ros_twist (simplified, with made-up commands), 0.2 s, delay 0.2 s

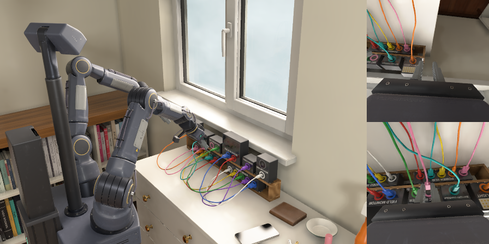R 620 55 116, 54 0 -84, -1 100 0, 13. L 555 295 185, 55 0 -84, 0 100 0, 24. Base. Camera -314 -1280 927, 48 79 -39, 84 -54 -4

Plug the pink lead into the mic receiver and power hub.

right_twist: {linear: {x: 0.055, y: 0.002, z: -0.003}, angular: {x: 0.02, y: -0.02, z: 0.00}}
right_gripper: {position: 0.000}
left_twist: {linear: {x: 0.000, y: 0.000, z: 0.000}, angular: {x: 0.00, y: 0.00, z: 0.00}}
left_gripper: {position: 0.024}
cmd_vel: {linear: {x: 0.000, y: 0.000}, angular: {z: 0.00}}
